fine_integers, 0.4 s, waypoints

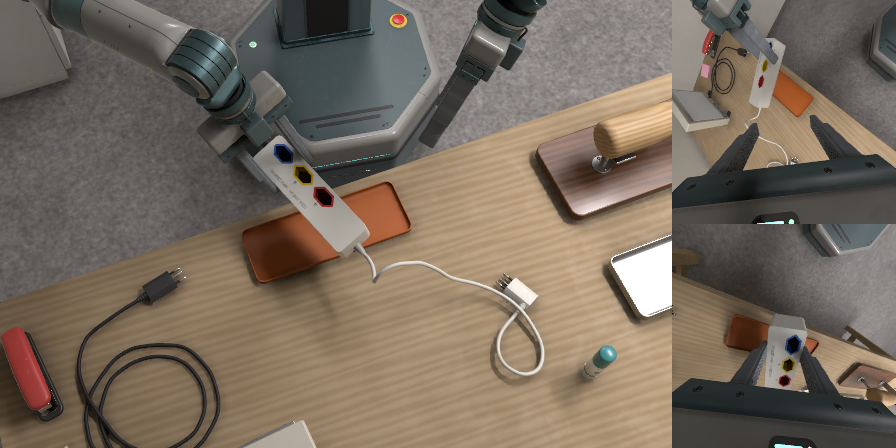R 699 -211 928, 15 36 -92, -46 85 25, 58. L 727 7 1047, 22 -43 -87, -77 48 -43, 95. Camera 1322 -264 2015, -43 9 -90, 20 98 0
69900,-21092,92762,-6454,27974,4674,5764,72734,736,104659,13998,-26906,7830,9500

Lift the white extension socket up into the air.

72098,-22968,93228,-13924,25545,3514,4957,72769,-3518,102830,16634,-23463,9750,9500
